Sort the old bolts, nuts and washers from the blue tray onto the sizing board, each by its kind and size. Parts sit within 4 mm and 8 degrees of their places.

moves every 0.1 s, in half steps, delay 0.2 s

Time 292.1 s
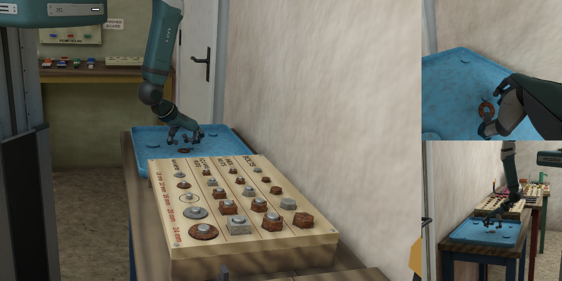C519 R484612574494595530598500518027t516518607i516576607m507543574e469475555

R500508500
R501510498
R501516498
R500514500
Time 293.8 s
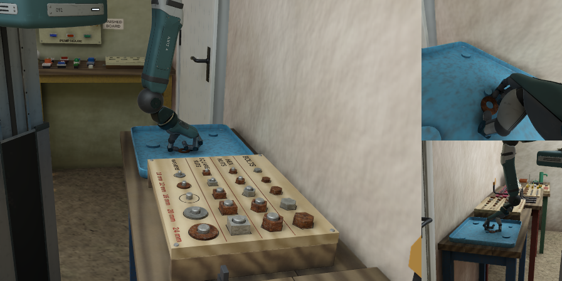C519 R484617573494595530598500518021t517521607i517570608m507543574e469481554

R500488500t500504499i501495499m500500497
R500478500t500503499m500500497
R500470500t500501499i501496499m500500497
R500466500m500500497
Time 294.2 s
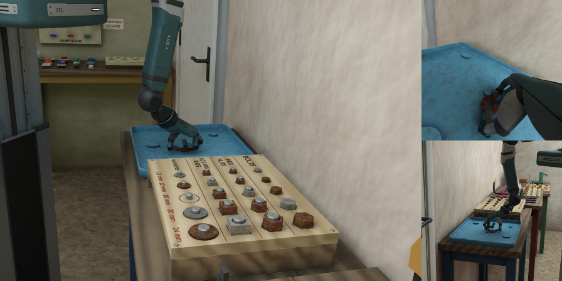C519 R484616573494595530598500518020t517522607i517570608m507543570e469480554

R500466500m500501498
R500478500
hold
hold
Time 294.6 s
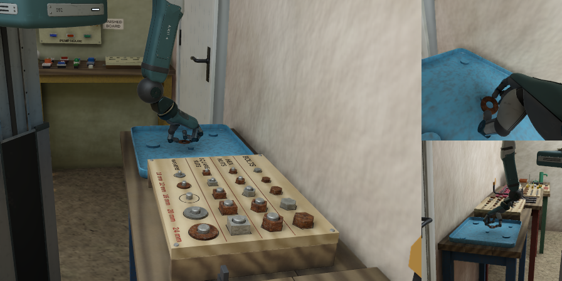C519 R484609573494595530598500518020t517521607i517570608m507544567e469473555

hold
R501494481500504500500
R502488458500510500500
R503482432500518500500
R504478411503524499500
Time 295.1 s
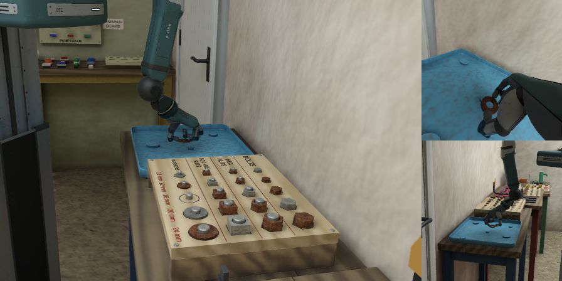C519 R484608572495595530598500517021t517521607i517570608m507544567e470472554

R506476398501528498500
R505474392500530500500
R505474390500532500500t499502499
R506474388500532500500i500495499
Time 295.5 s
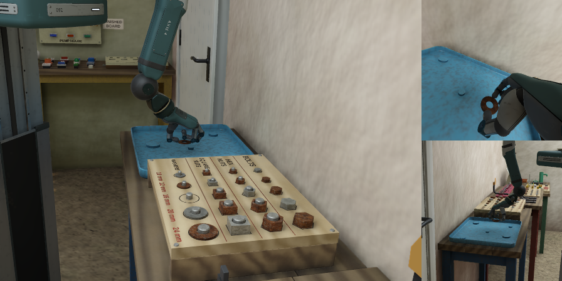C519 R486604555500595532600499501021t517521607i517570608m507544567e476469542

R507474389500534500500t499503499m500500499
R507474389501534498500t500503499i501494498m500500498
R506476388501536498500t500504499m500500497
R505478385500536500500
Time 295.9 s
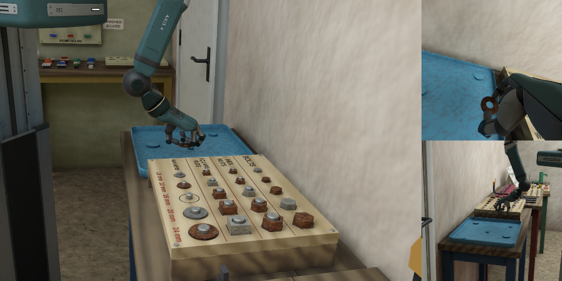C519 R487598532508595532597500477021t517521607i517570608m507544567e481465523

R507482386498536499500m500501498
R505486385498534499500
R505490385498534499500
R506494384500534500500
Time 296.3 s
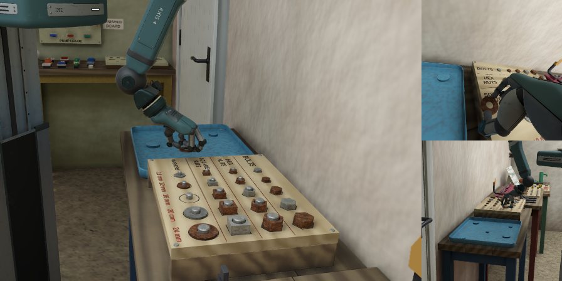C519 R489593509516594529588499453021t517521607i517570608m507545564e482461502

R505498385500534500500
R505498385499532497500
R505498385498530499500
R504500387500528500500
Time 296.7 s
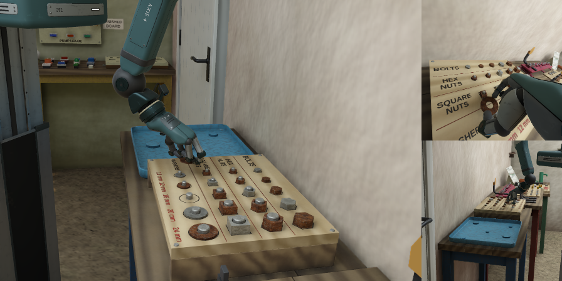C519 R491592485523594525574499432021t517521607i517570608m507545563e477459481

R505500397500524500500
R503502410498520499500
R501512438498514499500
R499520463500508500500t500502498i500496498
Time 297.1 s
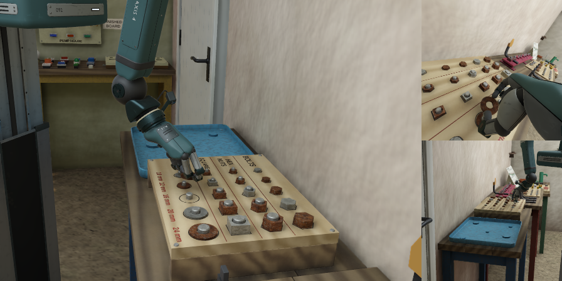C519 R493592462529594520558499419021t517521607i517570608m507545563e470457466

R497516483i500496499m500499501
R499504494i500497499m500499503
Rt500501499
Rm500499503
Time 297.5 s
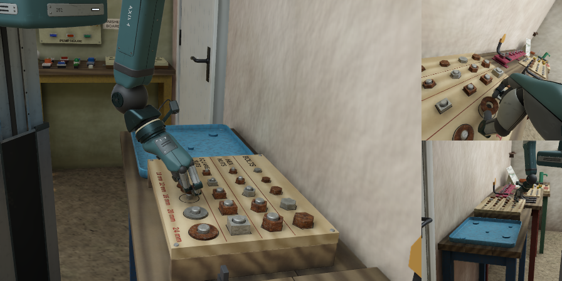C519 R494595453530594517552499415021t517521607i517570608m507545563e468459461

R498502499
R500510500
R500516500
R500522500
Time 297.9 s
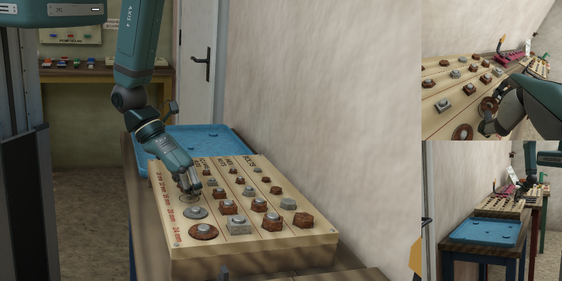C519 R494595453530594517552499415020t517522607i517570608m507544567e467460461

R500520500
R499514502
R500504500
hold
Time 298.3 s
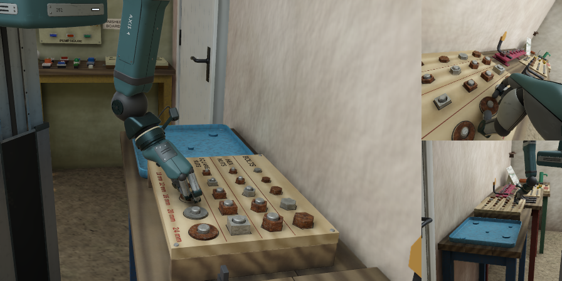C519 R494599453530594517552499415020t517521607i517570608m507543567e468464461

hold
Ri500498500
Rt500501500i500500501
Rt500498500i500502500
Rt499495500i499505499
hold
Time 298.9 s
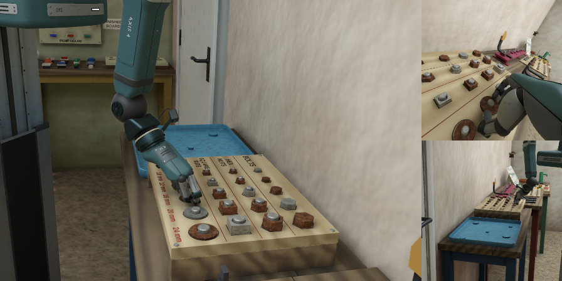C519 R494600453530594517552499415020t517521607i517570608m507543567e468464461

Rt499498500i499504500m500500501
Ri500502500
Rm500500501
hold
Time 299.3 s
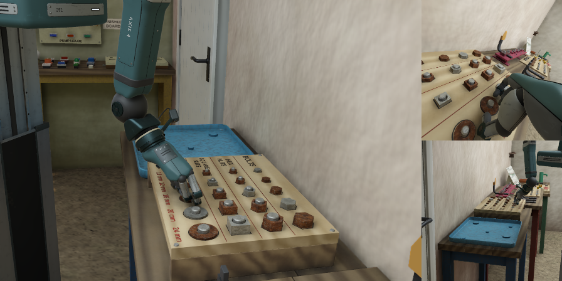C519 R494600453530594517552499415027t517517607i516576608m507543568e468464461

hold
R498486499t499491509i499510512m500500503
R498468499t498483517i499518518m500500504
R496450502498496503500t497482515i499515514m500500504
R491438506496492507500t501489508m500500503
R486432510493486510500t501498502i500501501
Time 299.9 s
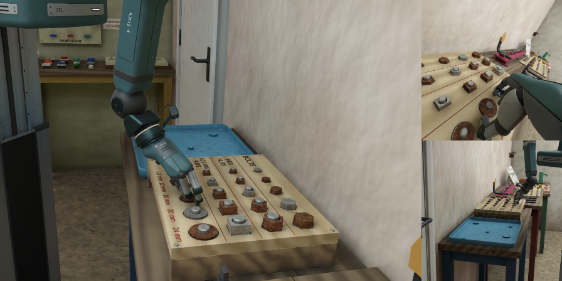C519 R493596453530594517552499415040t516510616i515587620m507543571e468461461

R481434514491482513500t502500501
R481444514491482513500m500500501
R482454512494484513500t499499500
R486468510495486511500
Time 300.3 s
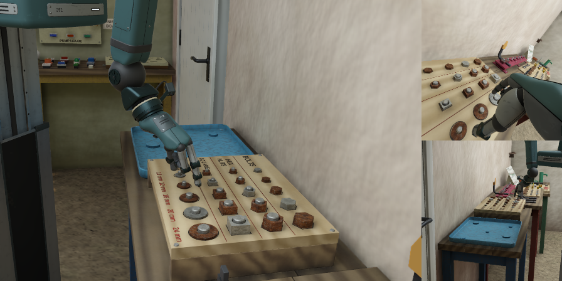C519 R490583454522596515560498420054t516500625i515595625m506543574e465446463

R493478507496490507500
R498488503
hold
hold
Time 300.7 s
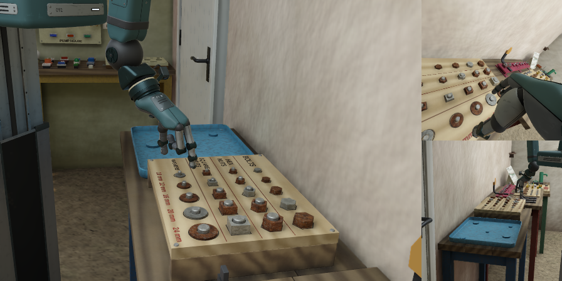C519 R487575456514598512568499427055t515499625i515595626m506543574e462436465

R500500500
hold
hold
hold
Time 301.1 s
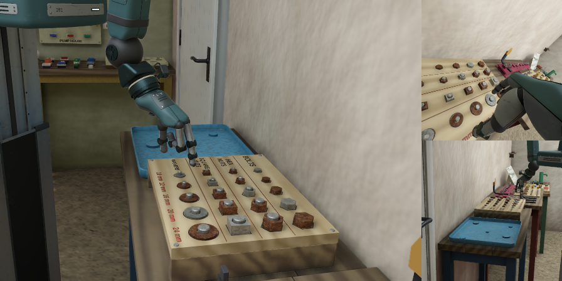C519 R487575456514598512568500427055t515499625i515595626m506543574e462436465

hold
hold
hold
hold
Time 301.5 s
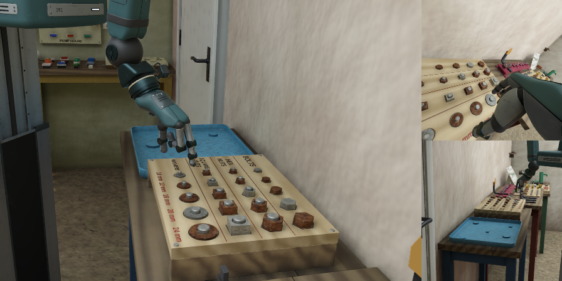C519 R487575456514598512568500427055t515499625i515595626m506543574e462436465

done
